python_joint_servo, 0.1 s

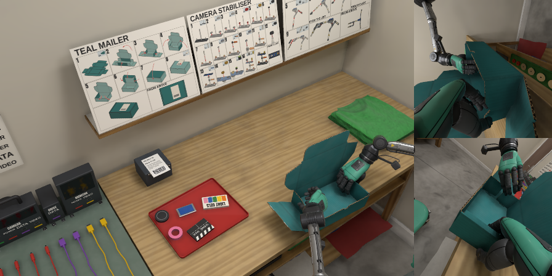R joints 49 37 -56 79 -92 67 120, 499 -116 857, -1 1 -100, 8 100 1, 10, tips 15 39 122, 21 63 124, 4 65 125, -13 65 121, -27 64 109. L joints 27 49 -43 106 71 -31 -88, 525 113 909, 78 -11 -62, 13 99 0, 17, tips 15 -27 125, 20 -57 127, 4 -60 125, -13 -60 122, -29 -70 109. Torso joints 320. Base. Camera -29 888 2019, 63 -40 -66, -55 -84 -2
right.servo_j([0.863, 0.643, -0.977, 1.375, -1.598, 1.161, 2.086])
right.gripper.move(0.010)
right.move_thumb(0.015, 0.039, 0.122)
right.move_index(0.021, 0.063, 0.124)
right.move_middle(0.004, 0.065, 0.125)
right.move_ring(-0.013, 0.065, 0.121)
right.move_little(-0.027, 0.064, 0.109)
left.servo_j([0.469, 0.854, -0.752, 1.848, 1.246, -0.543, -1.534])
left.gripper.move(0.017)
left.move_thumb(0.015, -0.027, 0.125)
left.move_index(0.020, -0.057, 0.127)
left.move_middle(0.004, -0.060, 0.125)
left.move_ring(-0.013, -0.060, 0.122)
left.move_little(-0.029, -0.070, 0.109)
torso.move(0.320)
base.move(0.000, 0.000, 0.000)

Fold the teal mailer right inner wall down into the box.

right.servo_j([0.862, 0.641, -0.979, 1.367, -1.600, 1.160, 2.082])
right.gripper.move(0.009)
right.move_thumb(0.015, 0.040, 0.123)
right.move_index(0.021, 0.062, 0.124)
left.servo_j([0.458, 0.830, -0.696, 1.967, 1.042, -0.616, -1.195])
left.gripper.move(0.045)
left.move_thumb(0.015, -0.014, 0.125)
left.move_index(0.020, -0.077, 0.125)
left.move_middle(0.004, -0.074, 0.125)
left.move_ring(-0.013, -0.077, 0.122)
left.move_little(-0.028, -0.083, 0.109)
